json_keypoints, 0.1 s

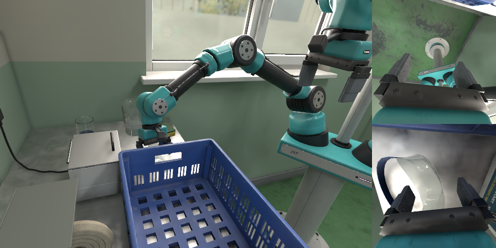R 682 -561 55, 12 28 -95, 96 -29 3, 94. L 577 -134 403, 0 0 -100, -51 -86 0, 94. Camera 1133 -116 525, -72 -51 -47, -61 79 8
{"right": {"points": [668.1, -594.2, 169.6, 627.6, -544.3, 53.4, 736.6, -577.6, 57.0]}, "left": {"points": [577.0, -133.5, 522.7, 548.0, -182.5, 402.7, 606.1, -84.5, 402.7]}}

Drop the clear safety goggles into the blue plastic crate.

{"right": {"points": [668.1, -594.0, 168.6, 646.7, -550.1, 53.0, 717.5, -571.7, 55.4]}}
